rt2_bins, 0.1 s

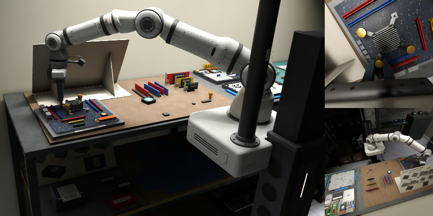R 558 545 934, 0 1 -100, -95 31 0, 18. Base. Camera -696 832 1430, 78 -48 -39, -50 -86 6

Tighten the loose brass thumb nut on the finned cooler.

0 128 128 128 128 128 119 177 128 128 128
